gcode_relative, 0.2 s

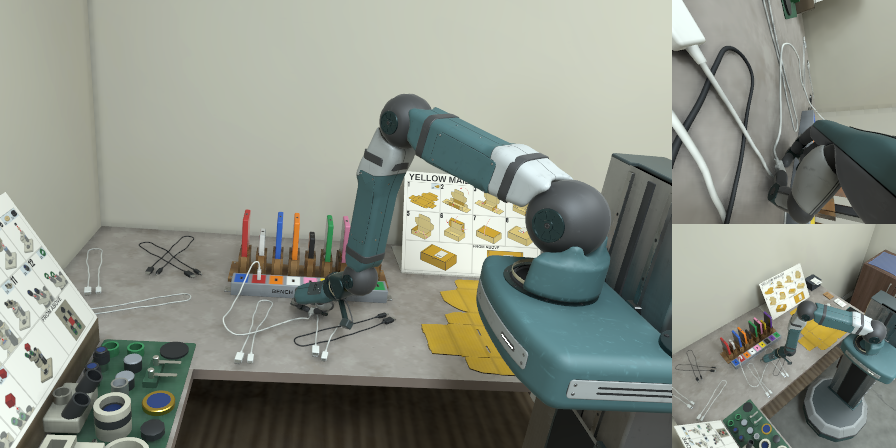R 389 -460 0, -13 -59 -80, 96 -27 5, 2, tips 18 34 106, 18 58 109, 7 45 63. Base. Camera 466 742 707, -9 -93 -37, -99 6 10

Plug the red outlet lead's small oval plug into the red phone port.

G91 G1 X0.3 Y0.3 Z2.0 A-5.7 B1.6 C3.9 S0.0
